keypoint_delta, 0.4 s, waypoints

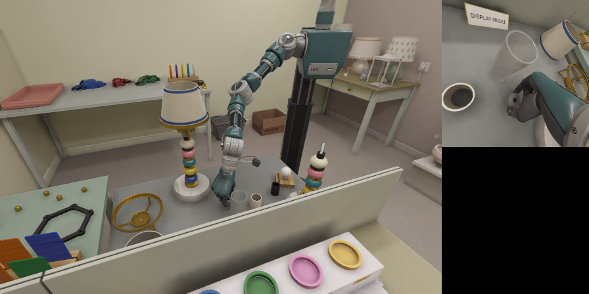R 22 631 629, 10 98 18, -48 20 -86, 17, tips 15 24 124, 15 68 125, 7 44 64, -10 41 57, -21 40 52. Base. Camera 659, -1 52 86, 100 1 0

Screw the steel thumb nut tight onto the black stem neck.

R527434542465503496496497516t502517496i502484495m500500500r499500500l500500500 B500500500
